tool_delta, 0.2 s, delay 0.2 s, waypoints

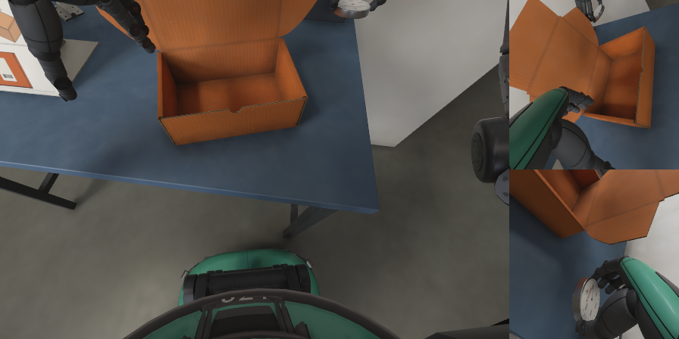R 212 228 484, 4 90 43, -100 1 6, 62, tips 16 10 125, 22 88 126, 4 84 125, -12 81 122, -28 82 110. L -182 183 231, -13 99 10, -61 0 -79, 96, tips 15 12 123, 21 -106 124, 4 -106 126, -13 -107 122, -27 -103 103. Base. Head -5 50. Camera 356, 2 91 42, 100 -2 0

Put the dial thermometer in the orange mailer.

R572489437500501500485t502527496i499480499m501492499r500500500l500500500 L500500499501499500500t500500500i500501500m500500500r500501500l500498500 B500500500 E501500
